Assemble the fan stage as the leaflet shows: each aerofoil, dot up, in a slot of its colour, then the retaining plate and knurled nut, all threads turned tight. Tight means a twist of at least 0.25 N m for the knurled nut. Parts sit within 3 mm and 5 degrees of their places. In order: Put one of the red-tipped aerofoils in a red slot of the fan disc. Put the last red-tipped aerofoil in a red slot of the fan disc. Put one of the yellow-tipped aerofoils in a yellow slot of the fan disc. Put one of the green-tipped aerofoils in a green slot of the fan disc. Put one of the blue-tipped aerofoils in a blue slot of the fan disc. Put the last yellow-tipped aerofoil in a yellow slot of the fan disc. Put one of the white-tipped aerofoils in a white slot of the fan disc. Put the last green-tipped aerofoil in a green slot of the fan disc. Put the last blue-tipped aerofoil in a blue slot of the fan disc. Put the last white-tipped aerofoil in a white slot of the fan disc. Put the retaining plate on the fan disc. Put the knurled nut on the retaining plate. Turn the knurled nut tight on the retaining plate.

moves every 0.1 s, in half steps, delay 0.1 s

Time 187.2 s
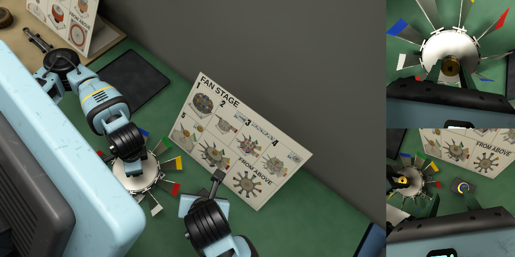C563 R520685294504589545600500490056e551674211 L470716322499600500475500597041e419669380

hold
hold
L500500500
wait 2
L502486499500502500540
L500468500498498501540
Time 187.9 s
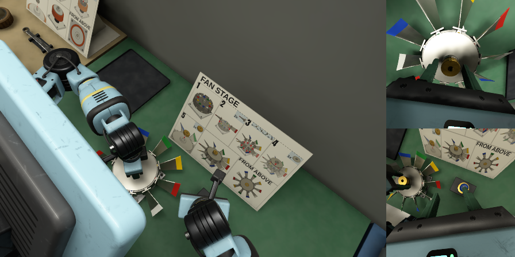C563 R520685294504589545600500490056e551674211 L470716322499600500475500597056e419669380

L500450507497480502540
L498444515497462507534
L496452524496448509500
L495468529496440509500
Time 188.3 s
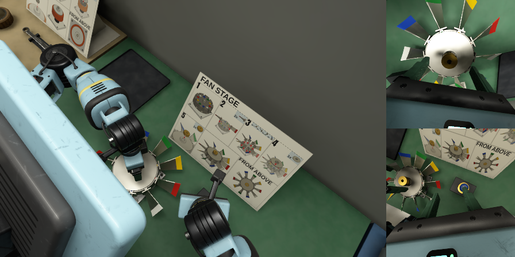C563 R520685294504589545600500490056e551674211 L470705324496600498458501591110e418663381

L495480534494436509500
L496486531493436507500
L496490531492436505500e464492511
L498494530490436506500e461492510
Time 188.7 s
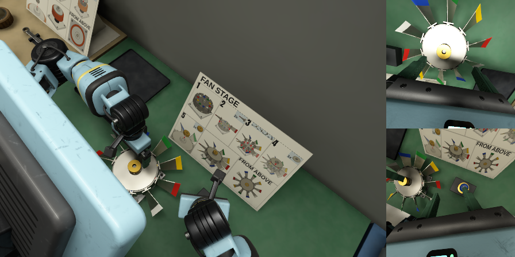C563 R520685294504589545600500490056e551674211 L469701331494599490421501561110e411662383

L499496529490436506500
L499496529490436504500
L499500529489436502500
L501500528490436499500
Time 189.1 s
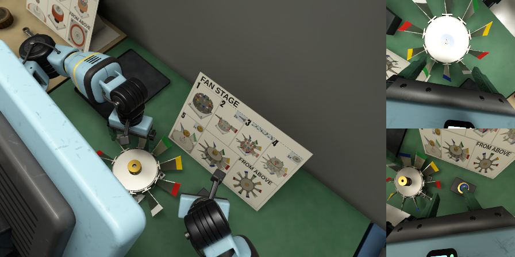C563 R520685294504589545600500490056e551674211 L469700337497598480401500517110e402662385

L501500528490438499500
L502498529489438497500
L503498531489436497500
L501500532491436496500e444496502
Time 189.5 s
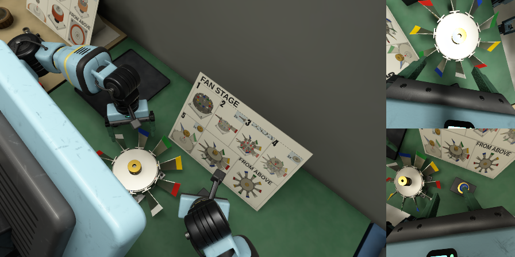C563 R520685294504589545600500490056e551674211 L469700343509596473405501470110e392663386

L502500534491436494500
L504498536493436493500
L503500538493436493500
L502498541492438491500
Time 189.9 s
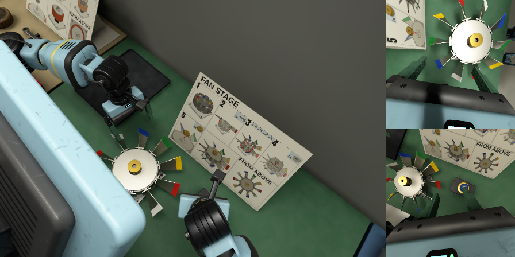C563 R520685294504589545600500490056e551674211 L470700351526593476430501429110e381663385

L502498544494438490500
L501500547496440490500
L499500540497452492500
L500498533498466494500
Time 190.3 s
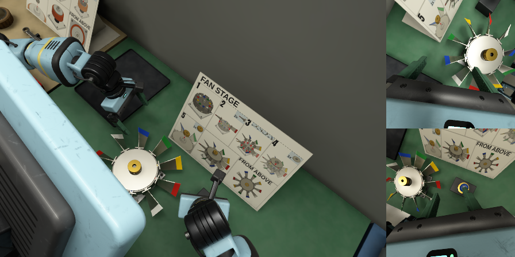C563 R520685294504589545600500490056e551674211 L471699360541590487468501405110e373663384

L499500522501482497500
L499500510500492500500
hold
hold
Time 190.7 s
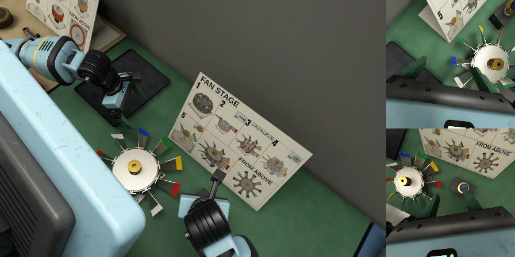C563 R520685294504589545600500490056e551674211 L470699364544589492480501402110e371663384

hold
hold
hold
hold
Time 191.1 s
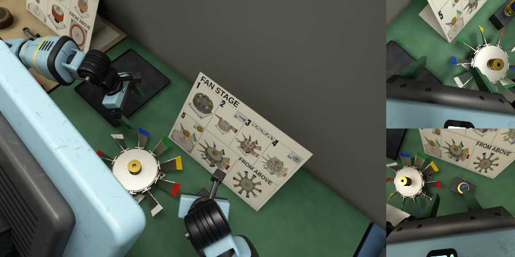C563 R520685294504589545600500490056e551674211 L470699364544589492480501402110e371663384

hold
hold
hold
hold
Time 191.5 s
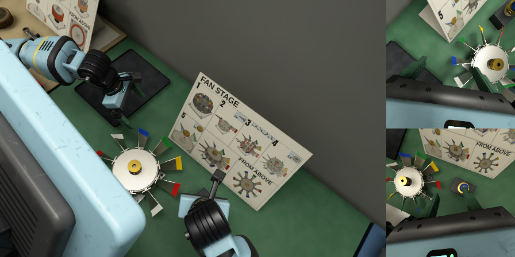C563 R520685294504589545600500490056e551674211 L470699364544589492480501402110e371663384

done
